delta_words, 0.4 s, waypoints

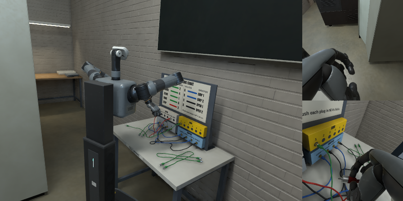R 83 581 1544, 19 96 22, 68 4 -73, 0, tips 16 34 107, 25 55 109, 6 45 64, -14 43 56. L -411 584 1831, -24 87 44, 57 -24 79, 8, tips 17 -29 107, 25 -64 108, 6 -43 74, -13 -40 67. Base. Camera 807, 2 27 96, 100 -6 0

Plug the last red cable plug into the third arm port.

R right 136 down 13 near 75 cw 17 open 1t508518491i499482486m500500500r500500500 L right 0 tipaway 0 open 1t500500500i500500500m500500500r500500501 B500500500
